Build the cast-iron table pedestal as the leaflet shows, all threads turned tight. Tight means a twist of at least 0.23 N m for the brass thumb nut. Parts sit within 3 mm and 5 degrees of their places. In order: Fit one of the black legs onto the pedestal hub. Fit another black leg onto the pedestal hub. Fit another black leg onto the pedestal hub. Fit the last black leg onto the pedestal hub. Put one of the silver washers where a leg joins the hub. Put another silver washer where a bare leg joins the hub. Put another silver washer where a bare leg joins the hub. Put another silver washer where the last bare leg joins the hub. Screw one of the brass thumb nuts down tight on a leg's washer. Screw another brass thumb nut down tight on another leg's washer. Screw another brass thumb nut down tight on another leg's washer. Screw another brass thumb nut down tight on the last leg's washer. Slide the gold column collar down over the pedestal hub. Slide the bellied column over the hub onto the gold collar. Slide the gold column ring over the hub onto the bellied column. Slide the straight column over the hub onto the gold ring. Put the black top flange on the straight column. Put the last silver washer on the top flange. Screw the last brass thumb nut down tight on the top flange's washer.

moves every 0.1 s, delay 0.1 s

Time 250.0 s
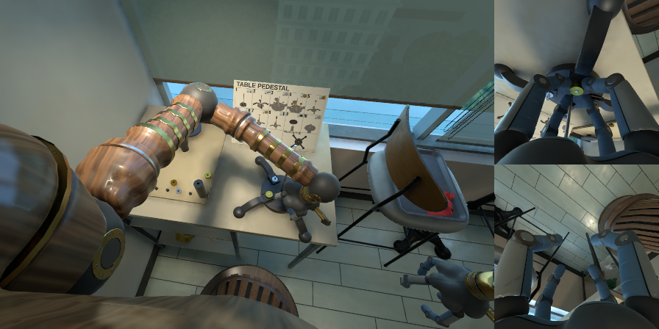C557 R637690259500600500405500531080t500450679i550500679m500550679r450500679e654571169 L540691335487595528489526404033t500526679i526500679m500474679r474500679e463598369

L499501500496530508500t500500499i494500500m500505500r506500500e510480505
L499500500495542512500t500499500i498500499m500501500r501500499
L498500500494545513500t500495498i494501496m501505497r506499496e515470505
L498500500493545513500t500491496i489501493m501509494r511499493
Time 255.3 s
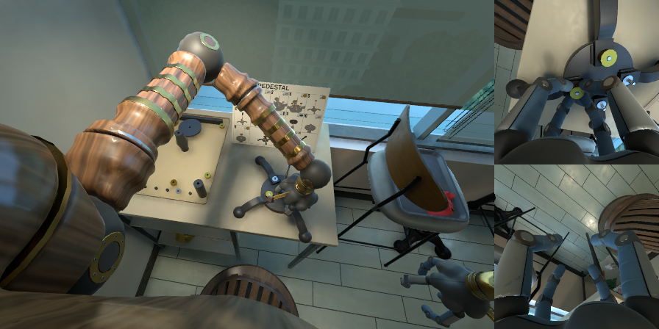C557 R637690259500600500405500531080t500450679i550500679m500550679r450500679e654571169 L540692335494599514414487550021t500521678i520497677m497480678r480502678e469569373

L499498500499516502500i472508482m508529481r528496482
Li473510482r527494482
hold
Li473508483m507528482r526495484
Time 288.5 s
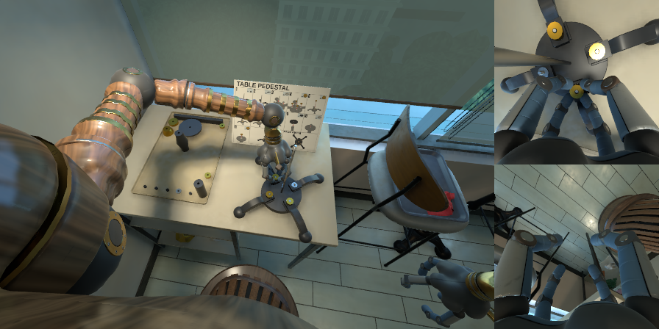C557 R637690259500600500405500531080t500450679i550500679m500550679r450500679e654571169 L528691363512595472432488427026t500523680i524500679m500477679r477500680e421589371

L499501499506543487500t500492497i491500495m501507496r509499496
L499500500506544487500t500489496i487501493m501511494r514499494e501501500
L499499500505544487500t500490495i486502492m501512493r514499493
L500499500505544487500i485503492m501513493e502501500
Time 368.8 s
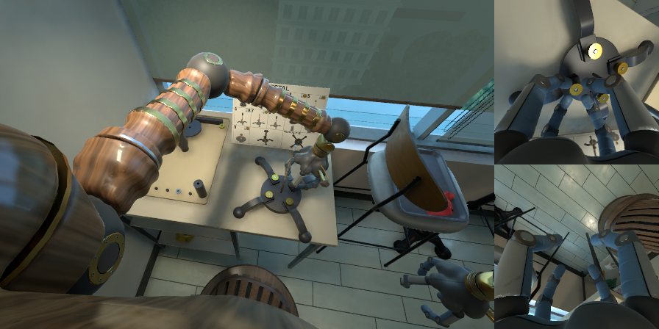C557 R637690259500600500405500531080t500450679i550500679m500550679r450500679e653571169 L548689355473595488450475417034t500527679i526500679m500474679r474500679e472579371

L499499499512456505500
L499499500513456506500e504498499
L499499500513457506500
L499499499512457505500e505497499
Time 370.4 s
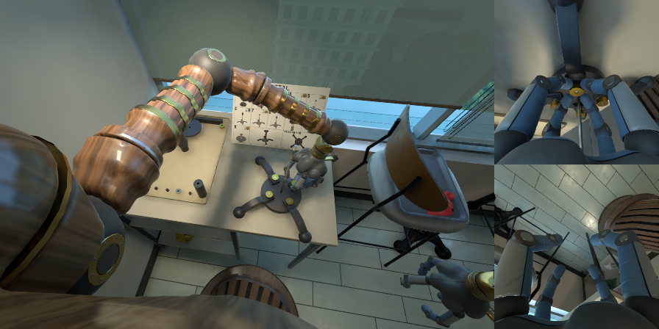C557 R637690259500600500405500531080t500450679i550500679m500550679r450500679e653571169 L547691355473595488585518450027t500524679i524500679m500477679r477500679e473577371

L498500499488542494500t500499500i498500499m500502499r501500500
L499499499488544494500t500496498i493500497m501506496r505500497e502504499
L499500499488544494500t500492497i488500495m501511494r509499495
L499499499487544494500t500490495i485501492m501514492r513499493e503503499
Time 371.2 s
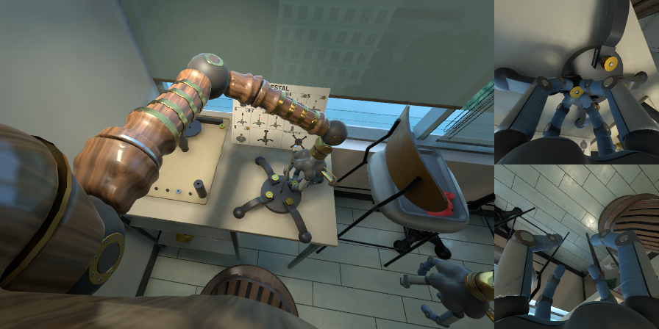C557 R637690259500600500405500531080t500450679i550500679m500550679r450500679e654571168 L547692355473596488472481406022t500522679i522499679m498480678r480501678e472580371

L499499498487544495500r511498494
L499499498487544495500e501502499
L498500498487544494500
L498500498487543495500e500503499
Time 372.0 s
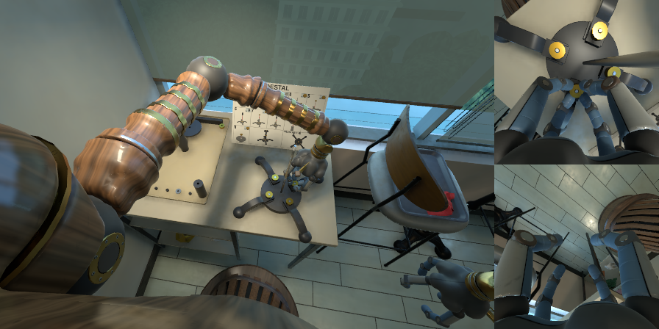C557 R637690259500600500405500531080t500450679i550500679m500550679r450500679e653571168 L548691355473596488404473502021t500521678i522500678m498480678r481501677e471581371

Lm503511495r509498496
Lm503510495
Lt500496498i494501497m501505498r504499498
Lt500501500i501500500m499500500r500501500
Lm500499500r499500500
Lt500502500i502500500m500499500r499500500
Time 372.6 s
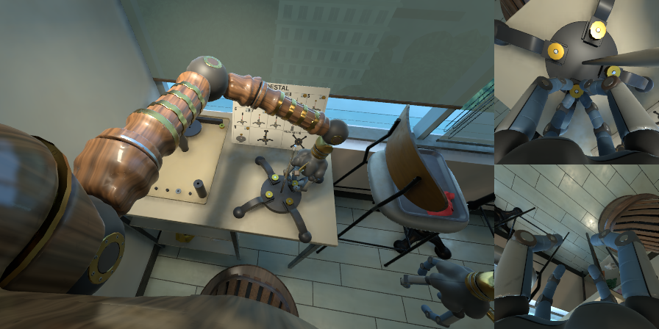C557 R637690259500600500405500531080t500450679i550500679m500550679r450500679e653571169 L548691355473596488404473503023t500522678i523499679m498479679r479501677e471581371

Lt500502500i502500500m500498500r498500500
Lt500503500i503500500m501497500r498500500
Lr498500500
Li502500500m501498499r498500499
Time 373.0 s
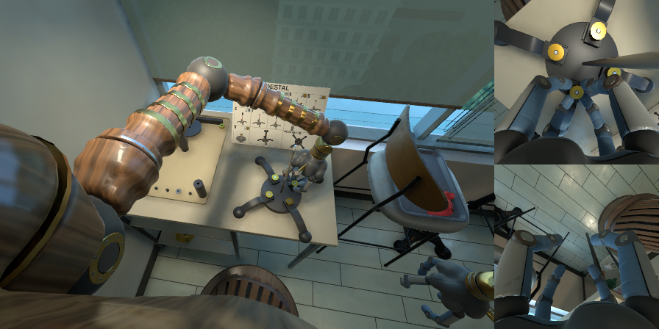C557 R637690259500600500405500531080t500450679i550500679m500550679r450500679e653571169 L547691355473595488404473503029t500524678i525499679m498476679r477501678e471582371

Lr499500500
Lm500499500r501500500
L500496500503488501500t500501500m501499501r499499501e503495500
L501491500508470504500t500502500m501499501r498499501e505492500
L501491500512460505500e504494500
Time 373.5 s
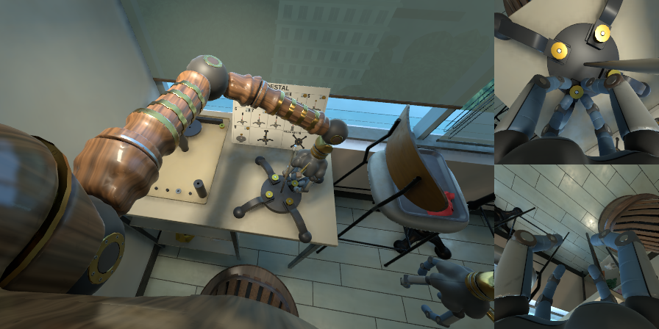C557 R637690259500600500405500531080t500450679i550500679m500550679r450500679e654571169 L548690355473595487405472489032t500526678i527499679m499474678r475501678e471581371

L500495500513457506500t500501501i501501500m501499500r498500501e504497499
L498498498512456506500e504500499
L498500499513456505500
L498500499513456505500e501498500
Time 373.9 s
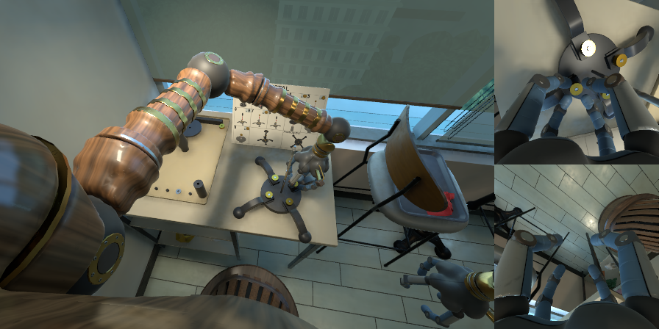C557 R637690259500600500405500531080t500450679i550500679m500550679r450500679e653571169 L548689355472595487436472428035t500527679i527500679m500473679r473500679e472579371

L499499499512457505500
L499499499512457505500e505499499
L499499500512456506500
L499499500513456506500e505498499
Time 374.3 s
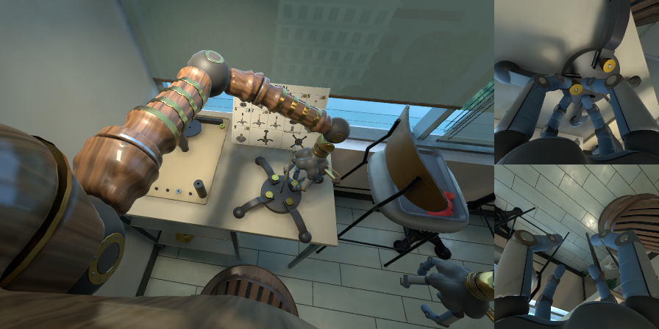C557 R637691259500600500405500531080t500450679i550500679m500550679r450500679e654571169 L548689355473595487497486401035t500527679i527500679m500473679r473500679e472578371

L498499499513457505500
L498499499513457505500e503496500
L498501499512456505500
L498504499512456505500e504500499
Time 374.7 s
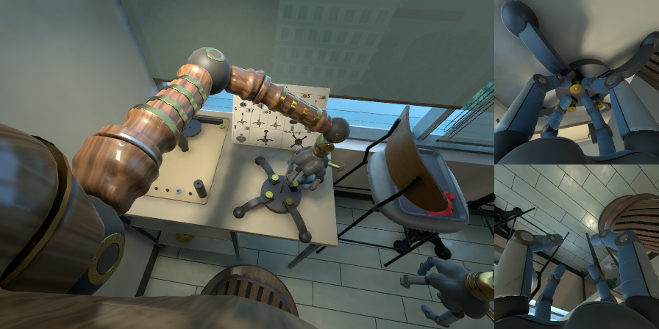C557 R637690259500600500405500531080t500450679i550500679m500550679r450500679e654571169 L548689355473595488560507420035t500527679i527500679m500473679r473500679e473576371

L497505499511462505500e504499499
L498503498506479503500
hold
hold
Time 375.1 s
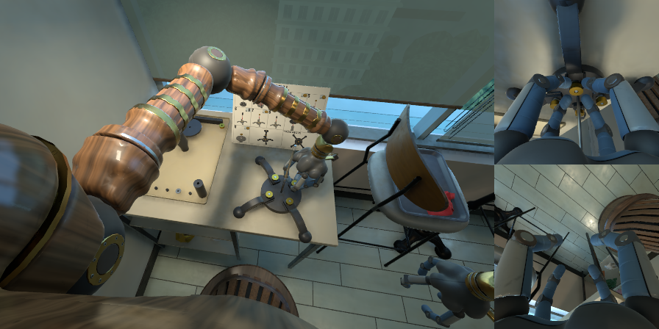C557 R637690259500600500405500531080t500450679i550500679m500550679r450500679e653570169 L548690355473595487587519456035t500527679i527500679m500473679r473500679e473576371

L498499500
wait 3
L498499499
hold
hold
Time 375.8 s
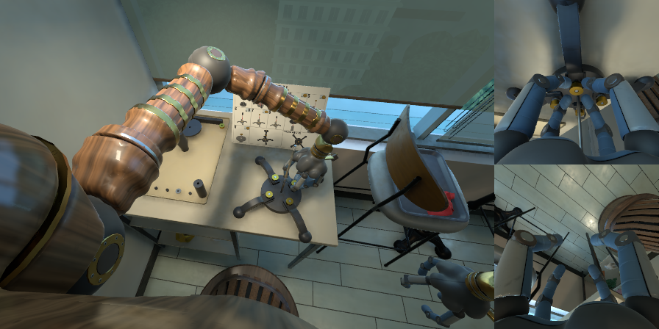C557 R637690259500600500405500531080t500450679i550500679m500550679r450500679e653570169 L547690355473595487587519455035t500527679i527500679m500473679r473500679e473576371

L499501500t500498500i499500500m500501500r501500500
L499502499500503500500t500494500i495500500m500505500r505500500
L499502499495518498500
L498500499490535495500t500494500i495500500m500505500r505500500e502505499
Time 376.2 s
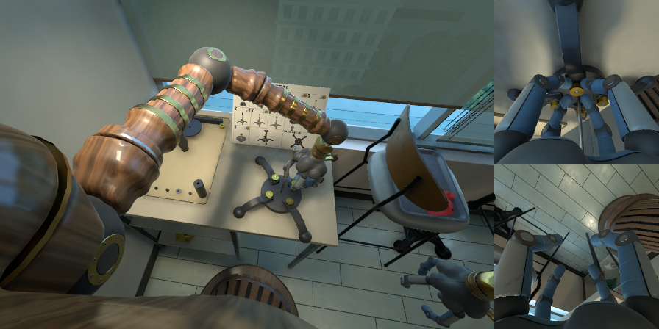C557 R637690259500600500405500531080t500450679i550500679m500550679r450500679e654570169 L547691355472595488585518450029t500524679i525500679m500475679r476500679e474576371

L498499500488542494500t500501500i500499500m500505500r505500500
L498499500488544494500t500501499m500505500r505500500e502504499
L498500499488544494500t500496498i497501499m500502499r502499499
L499500499488544494500t500491497i491502496m500505496r506499496e502503499
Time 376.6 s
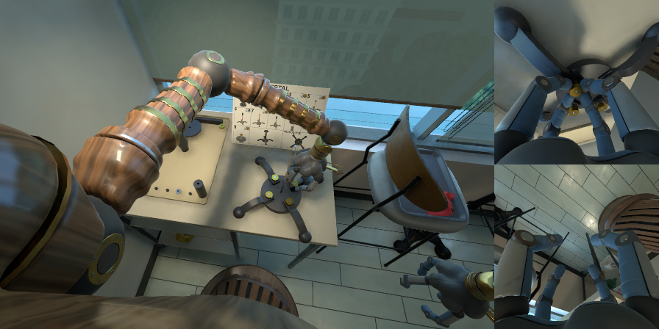C557 R637690259500600500405500531080t500450679i550500679m500550679r450500679e654571169 L547691355473595488538499407025t500524679i525499679m500479680r479501680e473578371

L499500499487544495500t500488495i485502493m501510493r511498493
L499499499487543495500t500488495i484502492m501513493r513499493e502503499
L499499499487543494500
L499499499487544494500i485503493r512499494e501503499
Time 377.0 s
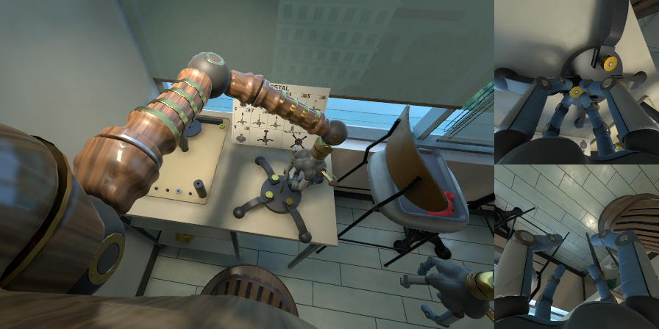C557 R637690259500600500405500531080t500450679i550500679m500550679r450500679e653571169 L547691355473595488472480406022t500521680i523499679m500479678r480501678e472579371

L498499499488544494500t500489494m501512495
L498499498488544495500e502503499
L498499498487544495500
L498500498487543495500e502503499
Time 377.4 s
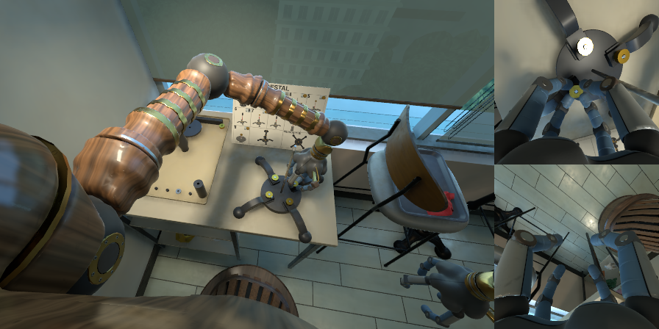C557 R637690259500600500405500531080t500450679i550500679m500550679r450500679e653571169 L547691355473596489419471449022t500521680i522499679m500479678r481501678e472579371

L498500498487543495500
L498500498490532497500
L497500498495514499500
hold
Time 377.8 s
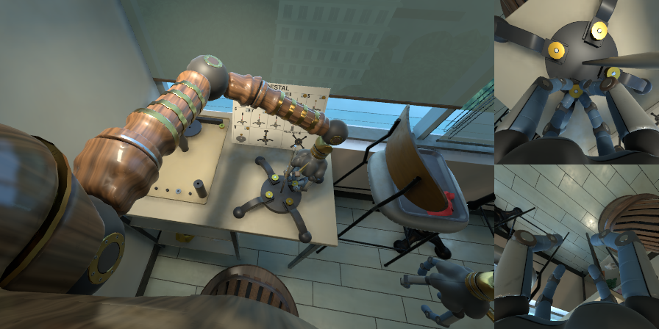C557 R637690259500600500405500531080t500450679i550500679m500550679r450500679e653571168 L548691355473596488404473502022t500520679i522499679m499479678r481500678e471581371

Li485503492m503513494r510499495
Li486503492m503512494
Lt500496498i493501497m501506497r505500498
Lt500501500i500499500m499500500r500501500
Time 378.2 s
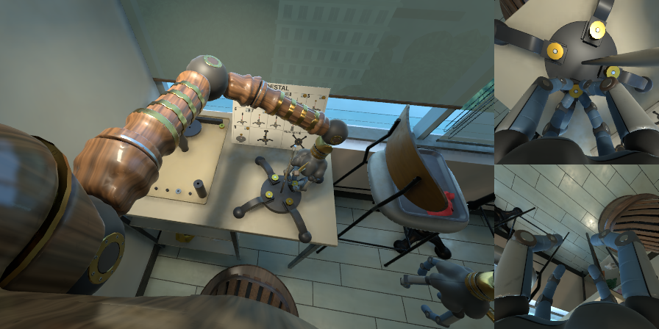C557 R637690259500600500405500531080t500450679i550500679m500550679r450500679e653571168 L547691356473596488404473503022t500520679i522500679m500479679r481500677e471581371

Lt500501500i501500500m500499500r499500500
Lt500502500i502500500m500499500r499500500
L498501498t500502500i502500500m500498500r498500500
Lt500503500i503500500m500497500r498500500
Lr498500500
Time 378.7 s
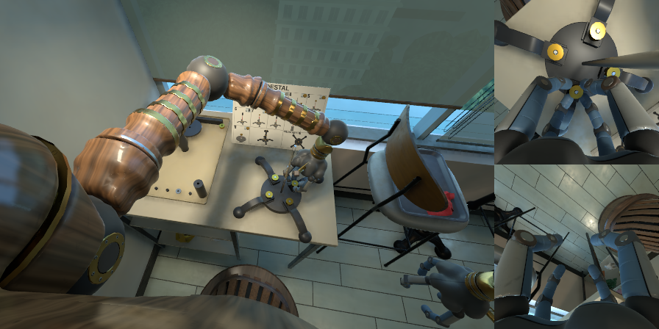C557 R637690259500600500405500531080t500450679i550500679m500550679r450500679e653571169 L547691355473595488404473503028t500523679i525499680m499476679r478500678e471581371

L498500500500500500500m500498499r498500499
Lm500500499
Lt500501500m500501500r500501500
L500496499503488501500i499501500m501501501r500500501e503495500
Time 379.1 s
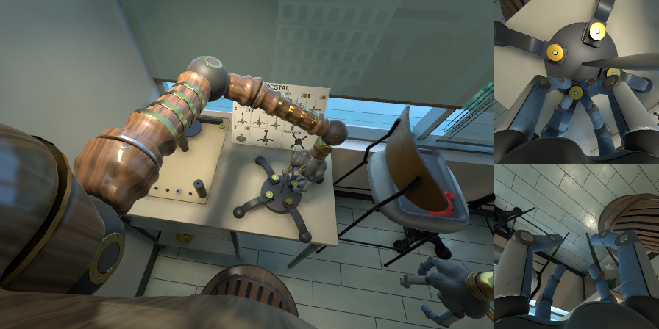C557 R637690259500600500405500531080t500450679i550500679m500550679r450500679e654571169 L547691355472595488404473503031t500525679i527499680m499474678r476500677e471581371

L501492500509470503500i499501499r499500501e505494500
L500492501512460505500e504494500
L499496499512457506500e505497499
L499498499512456506500e503499499
